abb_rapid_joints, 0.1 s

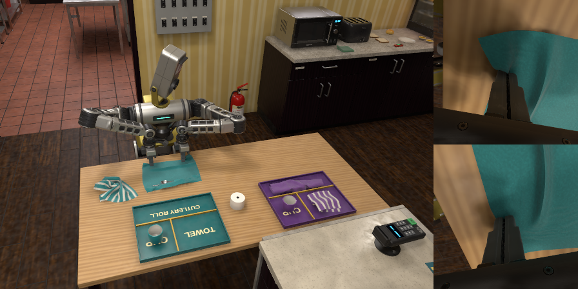R joints 124 32 -117 140 -75 64 8, 256 -102 13, 0 0 -100, 100 0 0, 1. L joints 97 30 -91 135 95 -87 15, 262 71 13, 1 0 -100, 100 0 1, 1. Torso joints 288. Base. Camera 1707 -229 1178, -77 26 -58, 29 95 4
T_ROB_R: MoveAbsJ [124.3,31.9,-116.7,139.8,-75.4,64.2,7.7], vmax, fine, tool0;
T_ROB_R: g_MoveTo 1.3;
T_ROB_L: MoveAbsJ [96.9,30.4,-91.3,135.2,95.4,-87.2,14.7], vmax, fine, tool0;
T_ROB_L: g_MoveTo 1.3;
Set_torso [288.0];
Set_base [0.0,0.0,0.0];

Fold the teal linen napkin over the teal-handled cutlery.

T_ROB_R: MoveAbsJ [124.1,32.0,-117.2,140.0,-76.0,64.0,7.8], vmax, fine, tool0;
T_ROB_R: g_MoveTo 2.6;
T_ROB_L: MoveAbsJ [96.8,30.5,-91.6,135.2,95.3,-87.3,14.7], vmax, fine, tool0;
T_ROB_L: g_MoveTo 2.5;
